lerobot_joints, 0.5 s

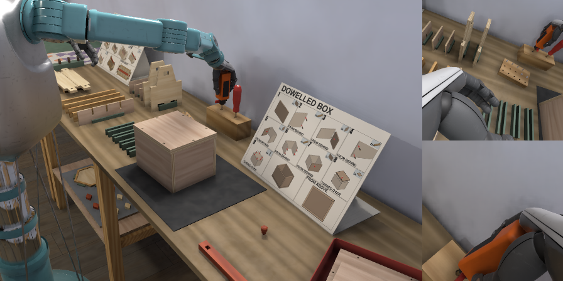R joints 66 68 -82 61 62 -41 46, 510 -625 152, 0 0 -100, 80 -61 0, 41, tips 16 18 124, 21 78 125, 4 70 125. L joints 50 -2 -48 90 60 -83 70, 376 -159 285, -61 -59 -53, -78 36 51, 45, tips 15 -16 124, 21 -77 125, 4 -77 125. Torso joints 458. Base. Camera -970 -790 739, 87 12 -48, 15 -99 1
{"right_j1.pos": 65.7, "right_j2.pos": 68.0, "right_j3.pos": -81.7, "right_j4.pos": 61.0, "right_j5.pos": 62.1, "right_j6.pos": -40.9, "right_j7.pos": 45.6, "right_grip.pos": 43, "right_thumb_x.pos": 15.6, "right_thumb_y.pos": 18.2, "right_thumb_z.pos": 124.1, "right_index_x.pos": 20.6, "right_index_y.pos": 78.1, "right_index_z.pos": 125.4, "right_middle_x.pos": 4.3, "right_middle_y.pos": 70.2, "right_middle_z.pos": 125.3, "left_j1.pos": 50.3, "left_j2.pos": -1.5, "left_j3.pos": -48.1, "left_j4.pos": 89.8, "left_j5.pos": 60.4, "left_j6.pos": -82.7, "left_j7.pos": 70.3, "left_grip.pos": 47, "left_thumb_x.pos": 15.0, "left_thumb_y.pos": -16.5, "left_thumb_z.pos": 124.0, "left_index_x.pos": 21.2, "left_index_y.pos": -76.6, "left_index_z.pos": 125.5, "left_middle_x.pos": 3.9, "left_middle_y.pos": -77.1, "left_middle_z.pos": 125.3, "t1.pos": 458.3, "forward.pos": 0.0, "left.pos": 0.0, "turn_left.pos": 0.0}

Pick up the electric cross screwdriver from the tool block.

{"right_j1.pos": 71.5, "right_j2.pos": 72.2, "right_j3.pos": -78.4, "right_j4.pos": 67.3, "right_j5.pos": 62.6, "right_j6.pos": -50.1, "right_j7.pos": 42.9, "right_grip.pos": 22, "right_thumb_x.pos": 18.8, "right_thumb_y.pos": 56.6, "right_thumb_z.pos": 111.0, "right_index_x.pos": 20.8, "right_index_y.pos": 53.4, "right_index_z.pos": 119.9, "right_middle_x.pos": 4.2, "right_middle_y.pos": 50.1, "right_middle_z.pos": 118.2, "left_j1.pos": 50.4, "left_j2.pos": -1.6, "left_j3.pos": -48.0, "left_j4.pos": 89.5, "left_j5.pos": 60.4, "left_j6.pos": -82.7, "left_j7.pos": 70.1, "left_grip.pos": 47, "left_thumb_x.pos": 14.9, "left_thumb_y.pos": -16.1, "left_thumb_z.pos": 124.0, "left_index_x.pos": 20.3, "left_index_y.pos": -76.7, "left_index_z.pos": 125.6, "left_middle_x.pos": 3.9, "left_middle_y.pos": -76.3, "left_middle_z.pos": 125.4, "t1.pos": 458.4, "forward.pos": -0.1, "left.pos": 0.1, "turn_left.pos": 0.0}
